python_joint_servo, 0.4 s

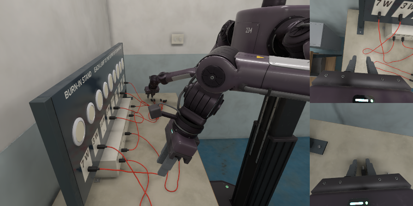R joints 12 35 3 56 -7 -57 71, 496 -639 29, 17 -52 -84, -95 -31 0, 26. L joints 41 82 -43 121 -71 -20 121, 466 345 258, 41 0 -91, 0 -100 0, 30. Torso joints 849. Base. Camera 495 669 596, -3 -90 -43, -100 3 -1
right.servo_j([0.213, 0.614, 0.060, 0.977, -0.122, -0.989, 1.239])
right.gripper.move(0.026)
left.servo_j([0.710, 1.423, -0.754, 2.105, -1.233, -0.356, 2.119])
left.gripper.move(0.030)
torso.move(0.849)
base.move(0.000, 0.000, 0.000)

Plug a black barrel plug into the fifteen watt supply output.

right.servo_j([0.166, 0.590, 0.037, 1.033, -0.080, -1.009, 1.257])
left.servo_j([0.710, 1.424, -0.754, 2.106, -1.233, -0.356, 2.119])
